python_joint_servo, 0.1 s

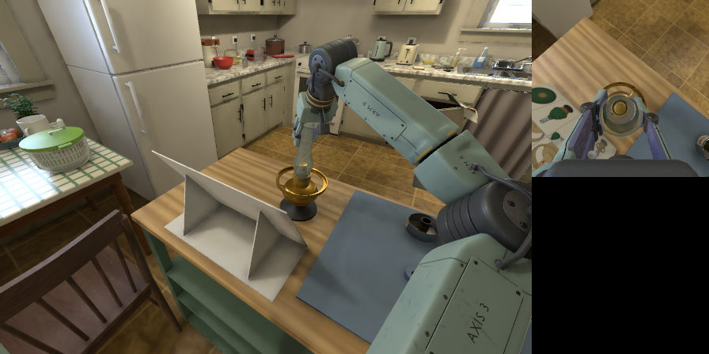R joints 26 106 -68 84 -89 87 -154, 820 231 1076, 39 28 -88, 58 -81 0, 41. Torso joints 618. Base. Head 29 35. Camera 233 42 1364, 72 39 -58, 48 -88 0
arm.servo_j([0.447, 1.843, -1.192, 1.464, -1.554, 1.517, -2.685])
arm.gripper.move(0.041)
torso.move(0.618)
base.move(0.000, 0.000, 0.000)
head.move(0.499, 0.619)

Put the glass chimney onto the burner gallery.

arm.servo_j([0.448, 1.841, -1.192, 1.466, -1.555, 1.516, -2.685])
arm.gripper.move(0.076)
